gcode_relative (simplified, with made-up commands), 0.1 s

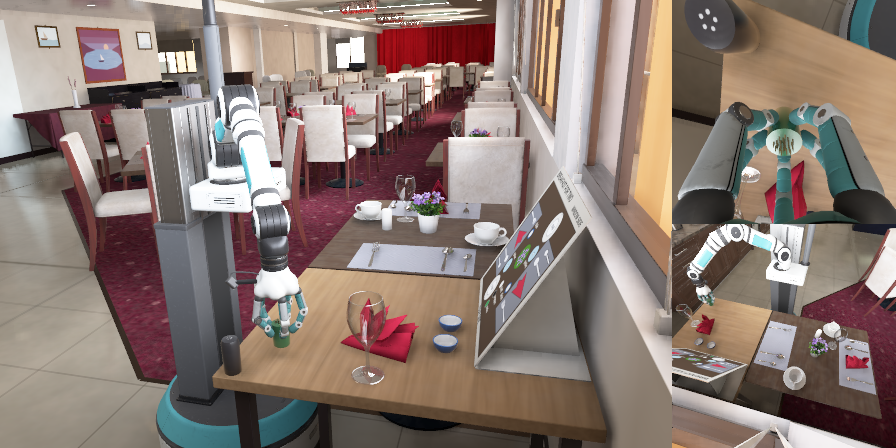R 433 -547 74, 0 0 -100, 59 81 0, 35, tips 0 -24 146, 23 -8 146, 15 21 146, -16 22 146, -24 -8 146. Base. Camera 885 -1552 659, -28 91 -30, 96 28 -4

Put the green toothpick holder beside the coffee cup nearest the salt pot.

G91 G1 X-1.7 Y24.2 Z2.7 A0.0 B0.0 C0.0 S20.3
